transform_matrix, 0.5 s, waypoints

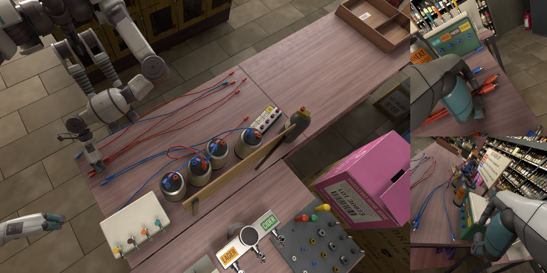R 908 -416 263, 10 22 -97, 40 88 24, 10, tips 24 36 133, 26 80 135, 8 54 93. L 676 -242 3, 21 -13 -97, -98 -5 -21, 9, tips 24 -37 133, 26 -79 135, 9 -54 93. Base. Camera 1241 -34 1184, -30 27 -91, 58 81 4
right matrix: -0.910 0.403 0.099 0.908 0.415 0.884 0.217 -0.416 0.000 0.239 -0.971 0.263; gripper: 0.010; thumb: 0.024 0.036 0.133; index: 0.026 0.080 0.135; middle: 0.008 0.054 0.093
left matrix: 0.017 -0.977 0.215 0.676 -0.990 -0.046 -0.131 -0.242 0.138 -0.210 -0.968 0.003; gripper: 0.009; thumb: 0.024 -0.037 0.133; index: 0.026 -0.079 0.135; middle: 0.009 -0.054 0.093
base: 0.000 0.000 0.000

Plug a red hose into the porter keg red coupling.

right matrix: -0.910 0.403 0.099 0.909 0.415 0.883 0.217 -0.416 0.000 0.239 -0.971 0.263; gripper: 0.011; thumb: 0.024 0.037 0.133; index: 0.026 0.081 0.135
left matrix: 0.017 -0.976 0.217 0.676 -0.990 -0.046 -0.130 -0.242 0.137 -0.212 -0.968 0.002; gripper: 0.000; thumb: 0.024 -0.043 0.133; index: 0.027 -0.069 0.135; middle: 0.009 -0.055 0.093
